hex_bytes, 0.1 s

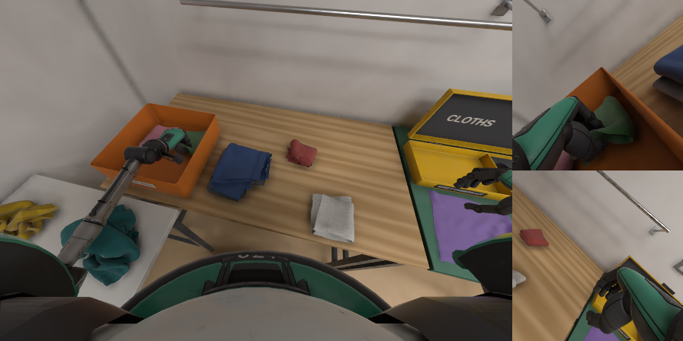R 505 374 173, 0 97 25, 0 -25 97, 35, tips 15 22 124, 21 72 126, 4 72 125, -12 72 122, -28 74 109. L -279 534 466, 8 93 36, -24 37 -90, 7, tips 14 -25 124, 21 -47 125, 2 -48 126, -13 -47 121, -28 -49 110. Base. Head 0 54. Camera 572, 0 84 54, 100 0 0

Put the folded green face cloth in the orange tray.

800800800800800800A2680080080080080080080080080080080080080080080080180B8007DE7F7804EF87F38CF83480D7018337F37278267E67408007F476580D800800800800800
